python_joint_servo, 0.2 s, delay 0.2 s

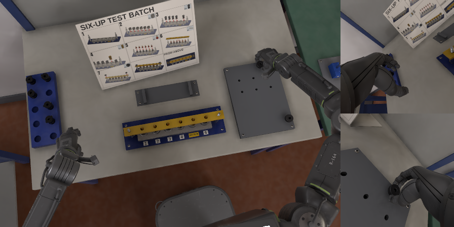R joints 90 56 -121 69 92 -25 15, 622 -417 17, 0 0 -100, 100 4 0, 23, tips 13 20 104, 20 56 105, 6 56 105, -8 34 54, -18 33 49. L joints 106 81 -104 122 67 -63 46, 484 330 186, 0 0 -100, -100 0 0, 52, tips 12 -7 104, 20 -71 105, 5 -72 105, -9 -34 55, -18 -33 50. Torso joints 749. Base. Camera 246 88 1170, 24 -7 -97, -30 -95 0
right.servo_j([1.569, 0.975, -2.105, 1.199, 1.603, -0.437, 0.266])
right.gripper.move(0.023)
right.move_thumb(0.013, 0.020, 0.104)
right.move_index(0.020, 0.056, 0.105)
right.move_middle(0.006, 0.056, 0.105)
right.move_ring(-0.008, 0.034, 0.054)
right.move_little(-0.018, 0.033, 0.049)
left.servo_j([1.852, 1.419, -1.807, 2.130, 1.174, -1.105, 0.807])
left.gripper.move(0.052)
left.move_thumb(0.012, -0.007, 0.104)
left.move_index(0.020, -0.071, 0.105)
left.move_middle(0.005, -0.072, 0.105)
left.move_ring(-0.009, -0.034, 0.055)
left.move_little(-0.018, -0.033, 0.050)
torso.move(0.749)
base.move(0.000, 0.000, 0.000)

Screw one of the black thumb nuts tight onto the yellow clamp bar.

right.servo_j([1.586, 0.984, -2.107, 1.216, 1.592, -0.450, 0.276])
right.gripper.move(0.007)
right.move_thumb(0.014, 0.033, 0.101)
right.move_index(0.019, 0.049, 0.103)
right.move_middle(0.005, 0.051, 0.103)
right.move_ring(-0.008, 0.034, 0.051)
right.move_little(-0.017, 0.033, 0.045)
left.move_thumb(0.013, -0.007, 0.104)
